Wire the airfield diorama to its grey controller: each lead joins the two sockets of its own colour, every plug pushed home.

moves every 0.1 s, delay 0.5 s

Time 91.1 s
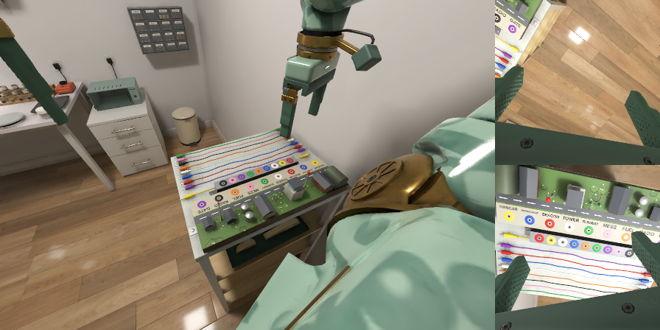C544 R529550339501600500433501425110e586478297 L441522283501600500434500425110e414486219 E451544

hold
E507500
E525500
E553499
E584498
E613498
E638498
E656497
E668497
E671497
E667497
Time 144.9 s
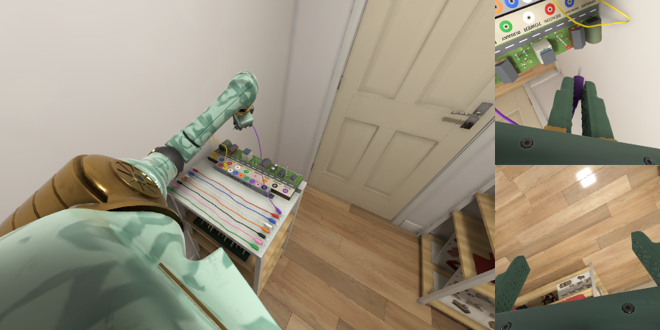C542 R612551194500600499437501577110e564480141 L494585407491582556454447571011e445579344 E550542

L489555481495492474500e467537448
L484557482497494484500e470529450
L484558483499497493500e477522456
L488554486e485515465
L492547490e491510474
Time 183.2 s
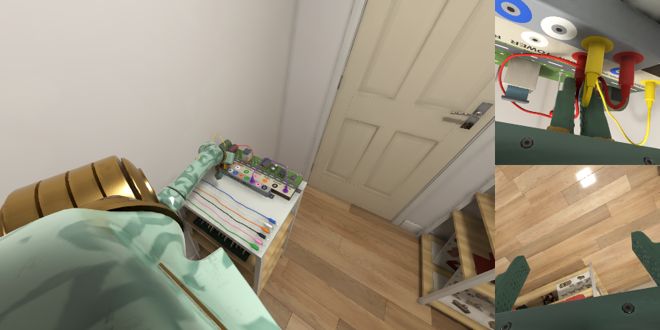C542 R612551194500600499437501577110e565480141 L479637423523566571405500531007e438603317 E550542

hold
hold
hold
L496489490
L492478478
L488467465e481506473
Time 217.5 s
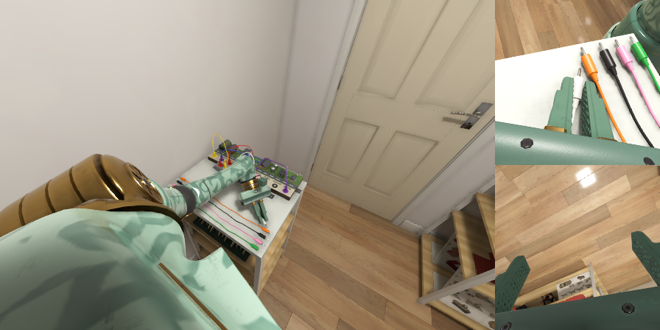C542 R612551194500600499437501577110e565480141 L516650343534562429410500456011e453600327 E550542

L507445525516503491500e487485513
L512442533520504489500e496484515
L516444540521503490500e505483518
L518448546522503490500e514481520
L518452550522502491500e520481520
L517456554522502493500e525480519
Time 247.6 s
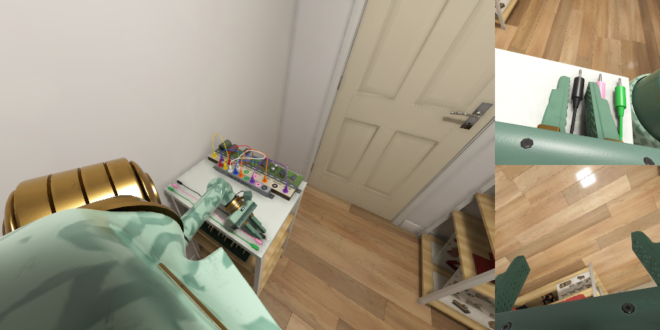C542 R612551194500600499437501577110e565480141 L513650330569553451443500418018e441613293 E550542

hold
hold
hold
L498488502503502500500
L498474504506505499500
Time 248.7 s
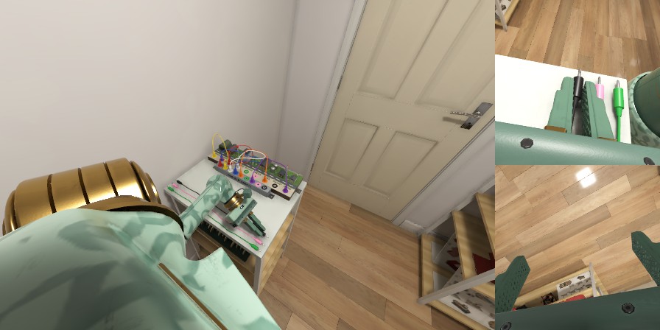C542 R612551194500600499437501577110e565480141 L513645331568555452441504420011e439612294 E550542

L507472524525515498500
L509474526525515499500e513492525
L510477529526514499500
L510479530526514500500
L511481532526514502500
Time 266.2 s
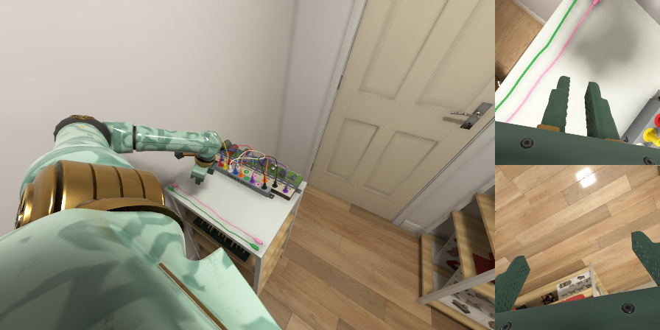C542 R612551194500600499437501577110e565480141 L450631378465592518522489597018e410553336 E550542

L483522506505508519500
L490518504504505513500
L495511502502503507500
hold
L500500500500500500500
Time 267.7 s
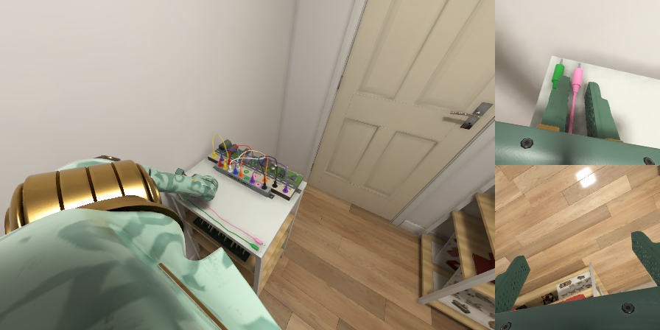C542 R612551194500600499437501577110e565480141 L423647386428549550557500582018e414575330 E550542

hold
hold
L500501500
L500501500500500500482
hold
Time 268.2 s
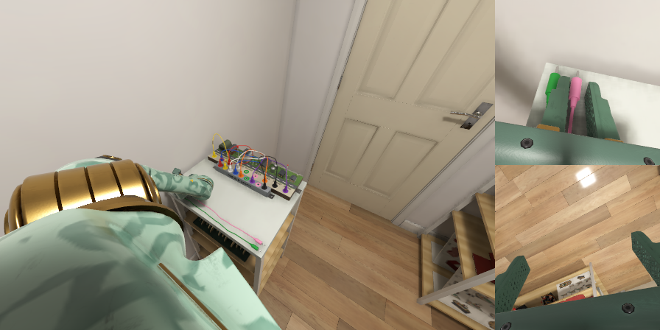C542 R612551194500600499437501577110e565480141 L419650390429548550558500582018e415575330 E550542

hold
hold
hold
hold
L501486500501498498500
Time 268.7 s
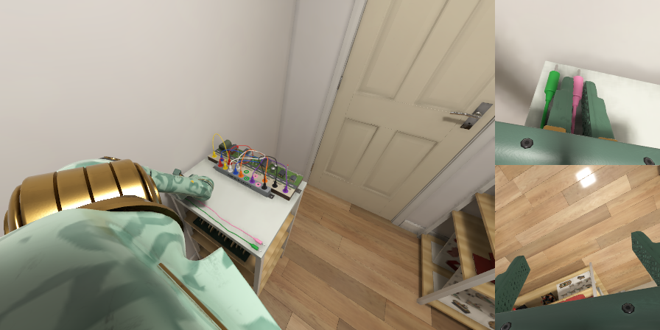C542 R612551194500600499437501577110e565480141 L420651390428548551558499582011e415576330 E550542

L502471501504496495500
L506460505510491491500
L510457507515486487500
L515457511518484484500
L520459513519484483500
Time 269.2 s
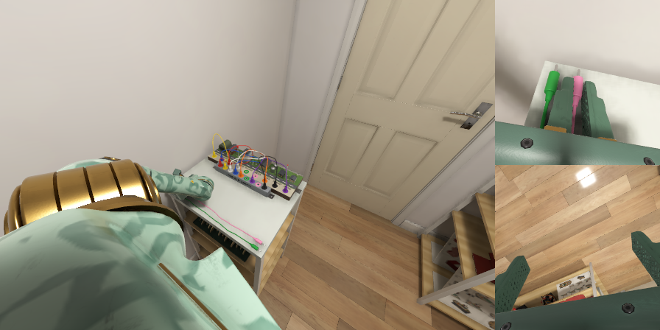C542 R612551194500600499437501577110e565480141 L420650390428548551557499582011e415576330 E550542

L525463515518485482500
L529467515517486480500
L534471515517487479500
L538474514516488479500
L542478513515488478500
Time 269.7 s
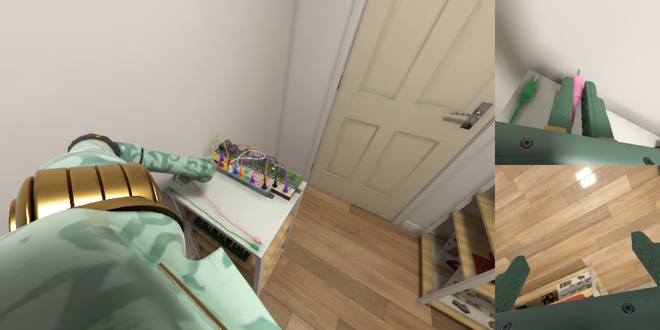C542 R612551194500600499437501577110e565480141 L425630393430553548537470588011e412563334 E550542

L545482510514489477500
L548486507512489476500
L549488504511489475500
L550491502509489475500
L550494500508489474500
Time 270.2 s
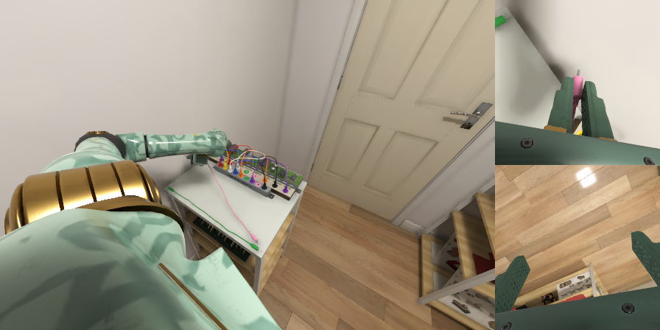C542 R612551194500600499437501577110e565480141 L442614400440563548498438579011e415562336 E550542

L551499498506489474500
L550502496505488474500
L549507495503487474500
L548511495502487474500
L545518494501487474500
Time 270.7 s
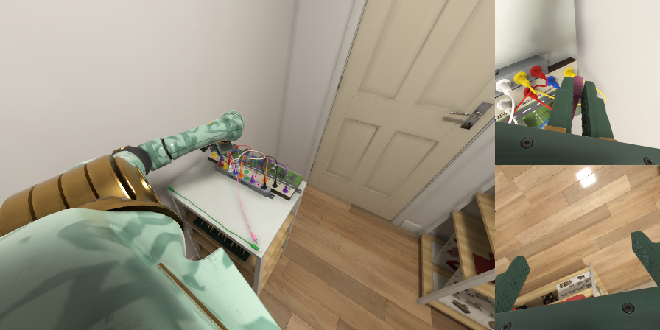C542 R612551194500600499437501577110e565480141 L467608403460576551454435561011e426574338 E550542

L542523494501486474500
L536531494500485474500
L529536495499485476500
L520540496499489484500
L513539497500495492500
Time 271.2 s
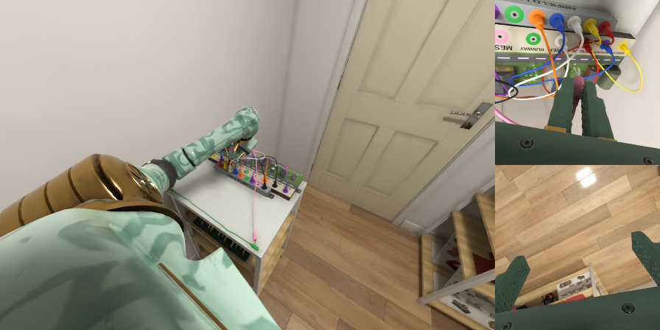C542 R612551194500600499437501577110e565480141 L493611401487586549418463542011e440585338 E550542

L506533498
L501525499
L499514500
hold
hold
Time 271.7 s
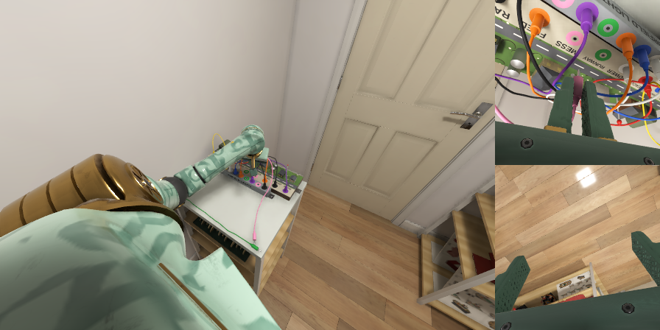C542 R612551194500600499437501577110e565480141 L508628398508588548402498521011e447595331 E550542

hold
L500502499
L500506499
L500509499
L500509499
L500506499
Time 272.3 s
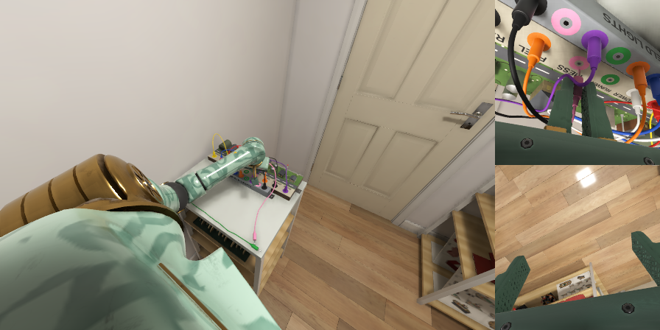C542 R612551194500600499437501577110e565480141 L509637398509587548402498521011e447597328 E550542

hold
hold
hold
L499505499
L499509499
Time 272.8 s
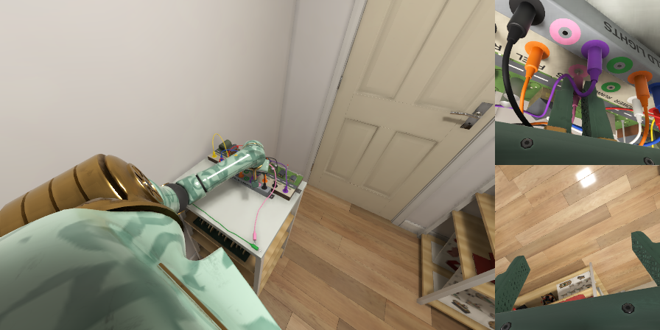C542 R612551194500600499437501577110e565480141 L510640398509587548402498521011e447598328 E550542

L499514499
L498516499
L498515499
L498511498
L499505499
L500499499497500501510
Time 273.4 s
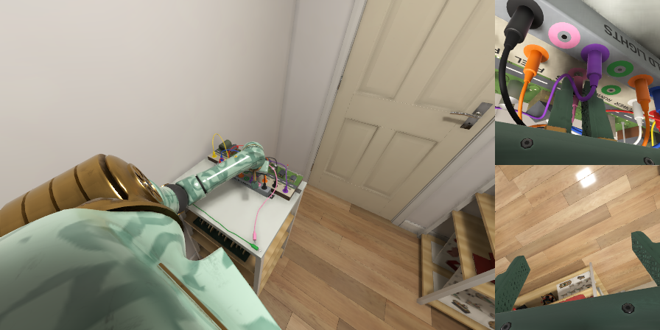C542 R612551194500600499437501577110e565480141 L510641398509587549402499521011e447598327 E550542

L500497499498500501508
hold
hold
hold
hold
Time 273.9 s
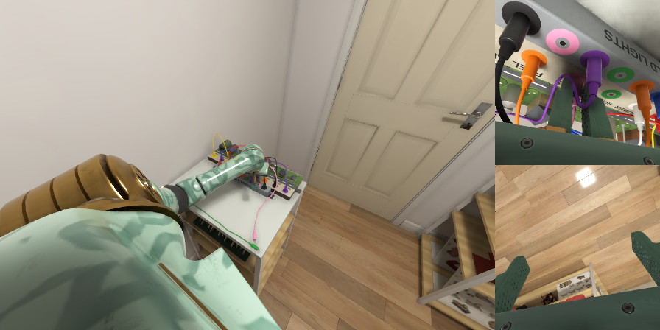C542 R612551194500600499437501577110e565480141 L510643398510586550402499521011e447599327 E550542

L498487494
L497473486
L496460478499499500500e490498499
L495454472497499500500e494498500
L495455470488498501500e507497506
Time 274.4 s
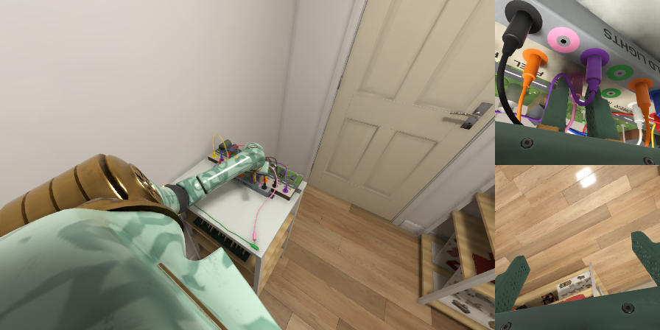C542 R612551194500600499437501577110e565480141 L510642398509587548402498521019e447599327 E550542

L496462468478497502500e516491515
L499472464474497503500e506477527
L499483460473498503500e488461534
L497498456471497504500e482460530
L496508454470496504500
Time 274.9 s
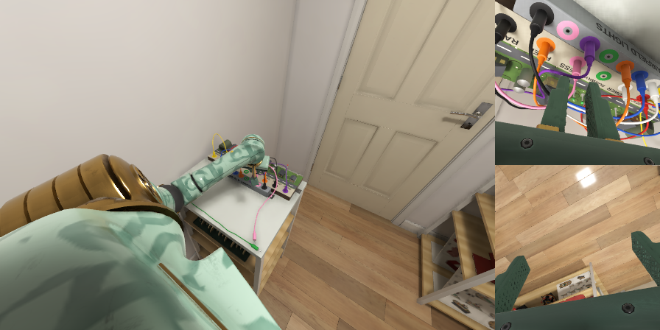C542 R612551194500600499437501577110e565480141 L508628389509588547402499521019e444598327 E550542

L498515454471495503500
L499519456471496503500
L500522458471496503500
L500525461471496503500e507511494
L500529464471496503500e510517490
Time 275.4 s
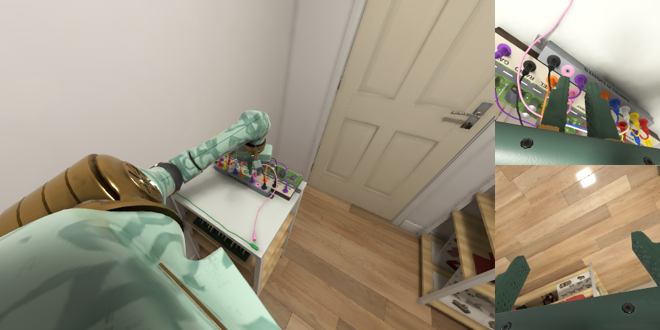C542 R612551194500600499437501577110e565480141 L507616370503600507401502516019e443586338 E550542

L499533468472497503500
L499534476474497502500
L500532483478497502500
L500527490484498502500e519507498
L500520495491499501500e516504499
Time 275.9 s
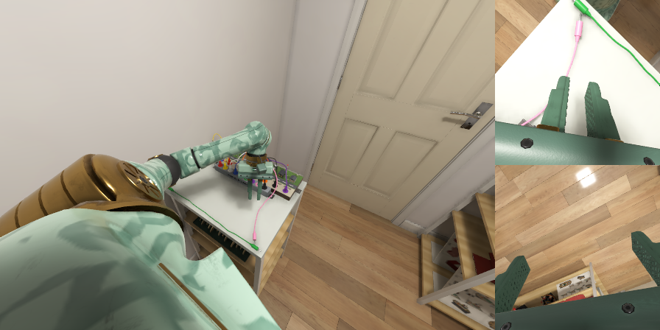C542 R612551194500600499437501577110e565480141 L506626348498591458400502508019e443584340 E550542

L500511499496499500500e509503499
hold
hold
hold
L500502492
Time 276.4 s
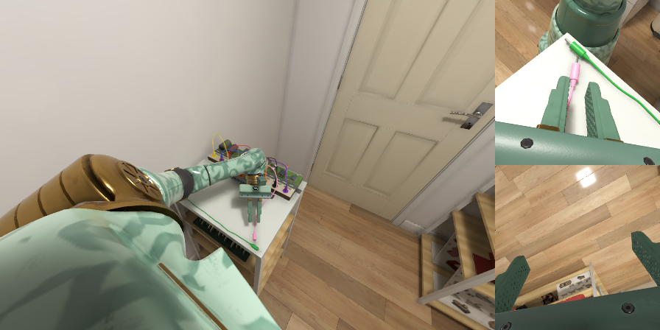C542 R612551194500600499437501577110e565480141 L506643337498564424400500503019e452591336 E550542

L501504485500499500500
L501506482
L500506484
L500507488
L499507493
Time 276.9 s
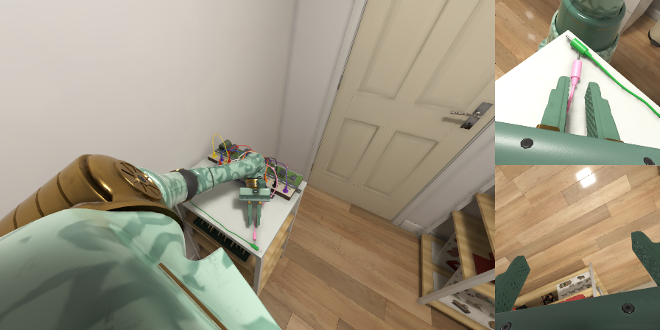C542 R612551194500600499437501577110e565480141 L506646337498561421400500502019e454592335 E550542

L500506497
L500504499
L500502500
hold
hold
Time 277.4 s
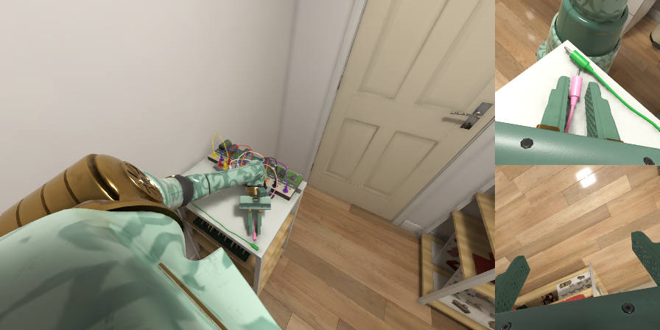C542 R612551194500600499437501577110e565480141 L507649329499561421400500501019e451595332 E550542

L500501500500500500481
hold
hold
hold
hold
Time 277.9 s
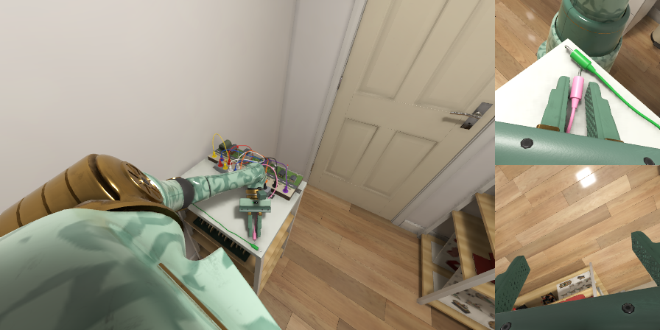C542 R612551194500600499437501577110e565480141 L507651329499561421400500501019e451596331 E550542

hold
L500486503502501499500
L503469507504501497500e489489509
L508454514507502492500e486483513
L513447518510503488500e488481515
L520443524513503485500e494480516
L525445528514503484500e503481516
L529448533515503485500e512483516
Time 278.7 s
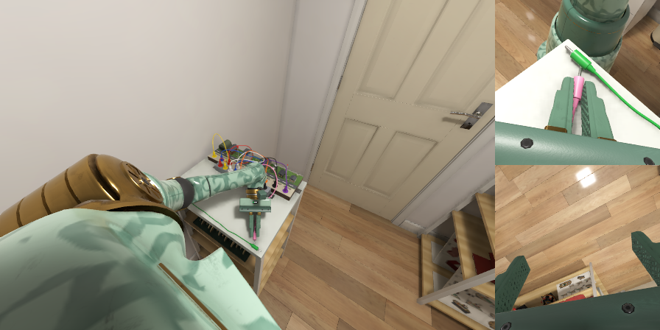C542 R612551194500600499437501577110e565480141 L507649329499562422400500502010e450595332 E550542

L531451537516502486500e518484515
L532454541517501486500e523485514
L532458544517501487500e527486512
L530462549517501489500e531487510
L528465554518500490500
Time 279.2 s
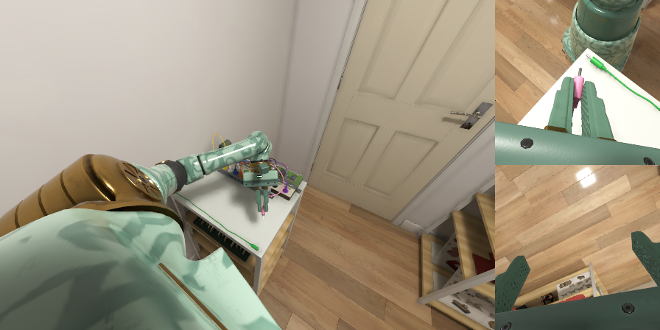C542 R612551194500600499437501577110e565480141 L515623339510575435402520508010e446586339 E550542

L523470559519499491500e530482509
L518475562520499493500
L512480566521500494500
L507485569521500496500
L499494570521500497500
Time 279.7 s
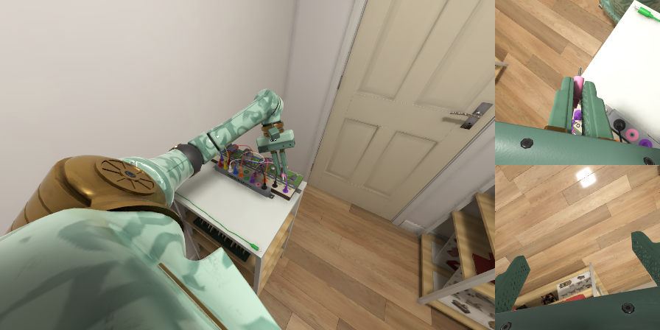C542 R612551194500600499437501577110e565480141 L531599361527587458410538520010e459577346 E550542

L490503564522500499500
L476520539523500500500
L464533509522500501500
L462541481521501502500
L467540465520503502500e437552467
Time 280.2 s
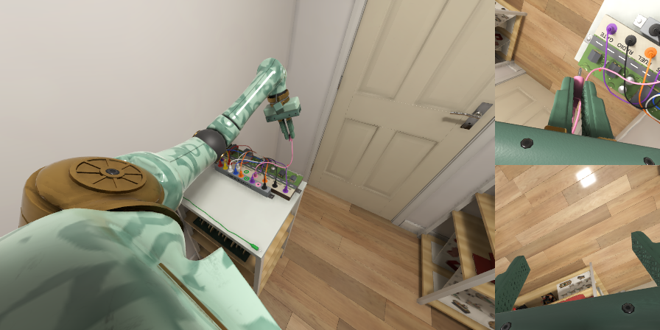C542 R612551194500600499437501577110e565480141 L540587393539591488415541534010e476568350 E550542

L472541458519504503500e442546460
L474544458518504504500
L477547462516503504500
L479549468514503503500
L484547476508502502500
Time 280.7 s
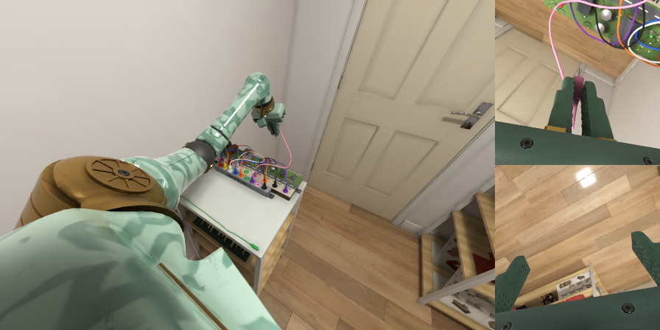C542 R612551194500600499437501577110e565480141 L528597407539589523415525547010e463579345 E550542

L489542484
L494534491
L497525495
L499513498
hold
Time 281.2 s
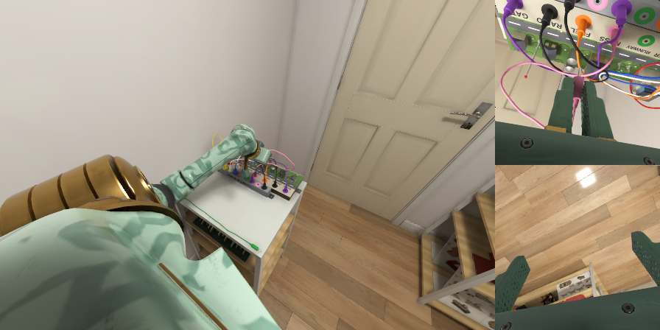C542 R612551194500600499437501577110e565480141 L515620388537580548418504557010e437598324 E550542

hold
hold
L500502500
L500505500
L500508500
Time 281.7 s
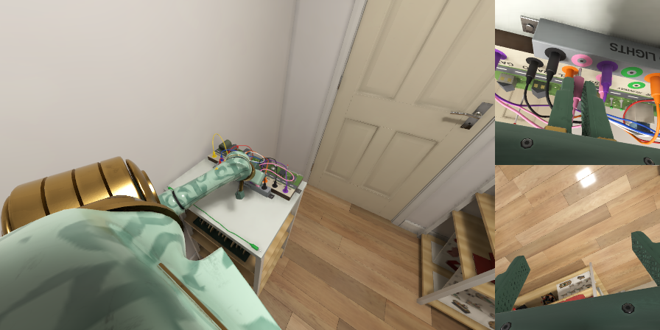C542 R612551194500600499437501577110e565480141 L512635384536579550418502557010e433602315 E550542

L500509499
hold
hold
hold
L500506499
L499510499
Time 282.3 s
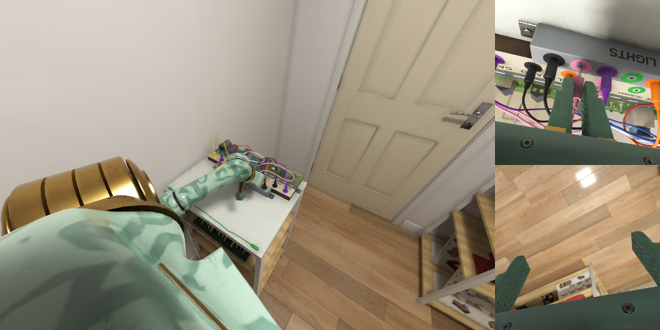C542 R612551194500600499437501577110e565480141 L512637384536579550418502557010e433602315 E550542

L499515499
L499517498
L499517498
L499512499
L499505499
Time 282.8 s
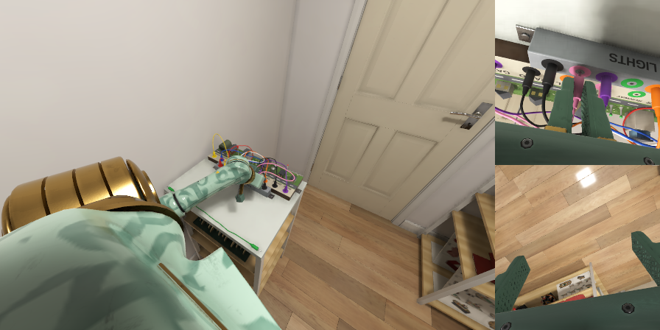C542 R612551194500600499437501577110e565480141 L512639384537578550418502557010e433602314 E550542

L500499499497500502510
L500497500498500501508
hold
L500497500
hold
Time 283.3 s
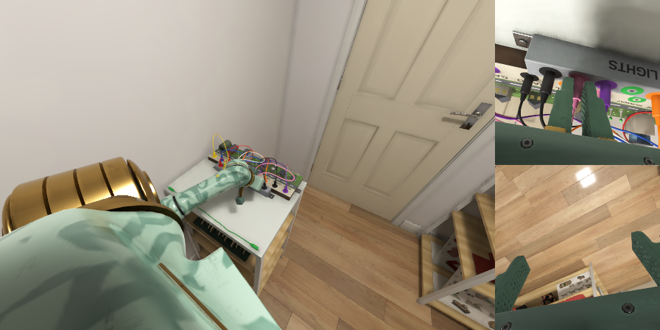C542 R612551194500600499437501577110e565480141 L512641384538577552418502557011e433603313 E550542

hold
hold
hold
L494488492
L488476485499501501500
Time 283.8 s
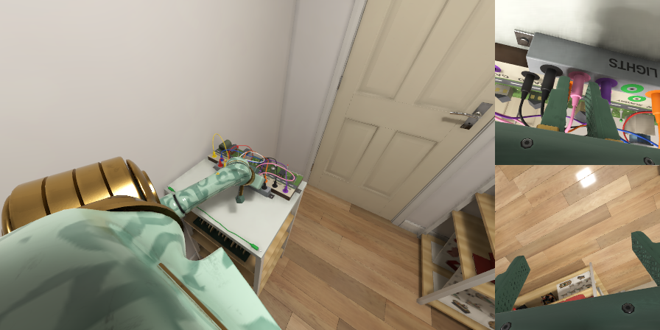C542 R612551194500600499437501577110e565480141 L512640384537578550418502557019e433603314 E550542

L480469480496503505500
L475468480493507510500
L469475484489511515500
L464484489486514519500e481464530
L460491494485517521500e483461529
L458496497485518521500e485461526
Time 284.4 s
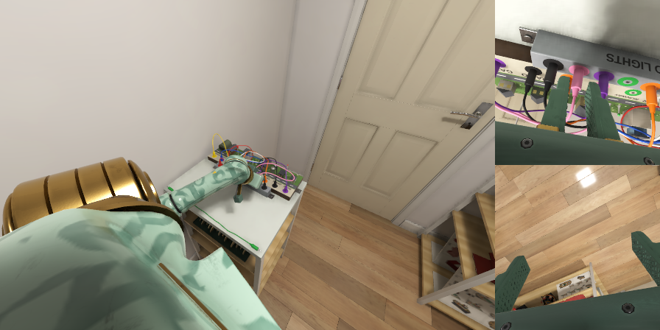C542 R612551194500600499437501577110e565480141 L510635381537579550418502558019e430602313 E550542

L456500499486519520500e488463522
L456502500488519520500e491468518
L456503501489520520500e493472514
L456504501490521520500e495475511
L456504501492521520500e496480508
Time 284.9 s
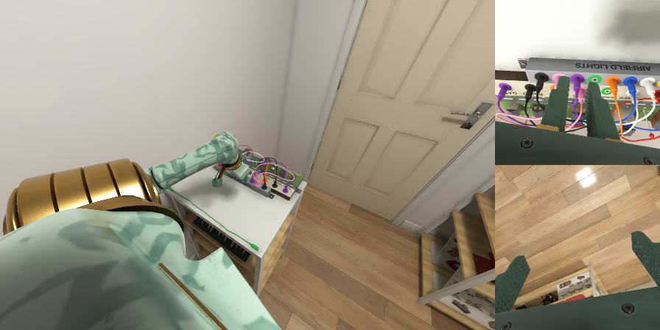C542 R612551194500600499437501577110e565480141 L494625373521594528432493573019e419587324 E550542

L456505501494521521500e496484505
L457506501497522521500e495489502
L457506502498522521500e493492498
L458508502500521521500e493497495
L459508503502520522500e493500493
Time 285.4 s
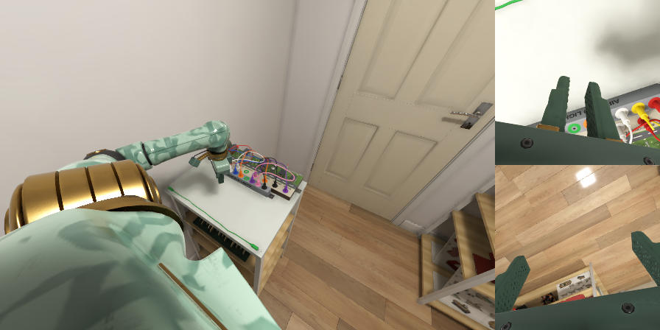C542 R612551194500600499437501577110e565480141 L472626374492600506465491593019e414571332 E550542

L460510502503520522500
L462512503504520522500
L464514504505519523500
L466517504506517523500
L470521505507516523500
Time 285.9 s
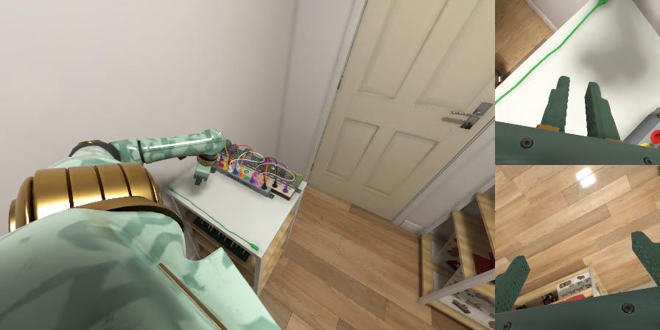C542 R612551194500600499437501577110e565480141 L450629375459591511506491599019e411566332 E550542

L475523506507515522500
L483521506506512518500
L489518504504508511500
L495511502502504505500
hold
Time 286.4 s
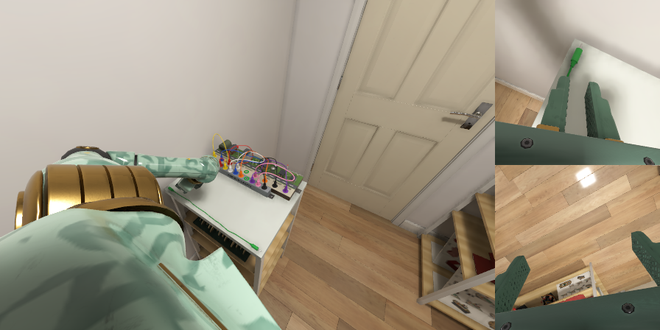C542 R612551194500600499437501577110e565480141 L430636377434567535542494591019e409568328 E550542

hold
hold
L495501504500499500500
L490503507
L487505509
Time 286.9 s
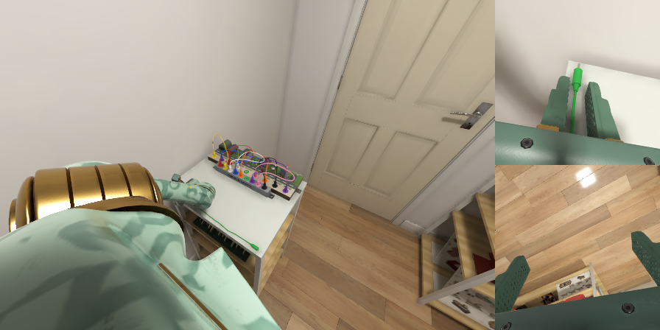C542 R612551194500600499437501577110e565480141 L422646380427544552558500581019e411577325 E550542

L488507508
L491507506
L495507504
L497506502
L499505500
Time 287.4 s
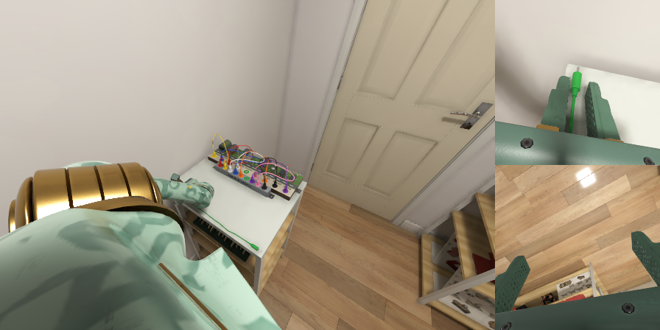C542 R612551194500600499437501577110e565480141 L419647382427544552558500582019e412576326 E550542

hold
hold
hold
L500501499500500500481
hold
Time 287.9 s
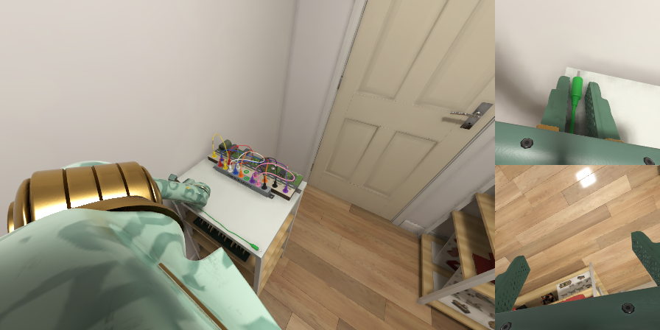C542 R612551194500600499437501577110e565480141 L416651384427544552557500582019e412577326 E550542

L500501499
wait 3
L502486499501498497500
L505471500504495494500
L509459503510491489500
L514457506515486484500
L520458509517484481500
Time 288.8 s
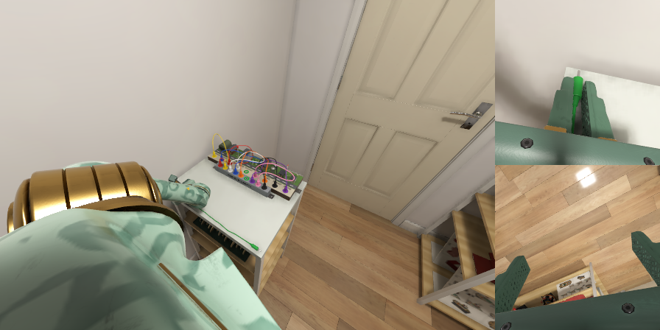C542 R612551194500600499437501577110e565480141 L416651385426543552558499582011e413577326 E550542

L525461511517485480500
L529465513517486479500
L533468515516487478500
L537472516515488476500
L540475517514488475500
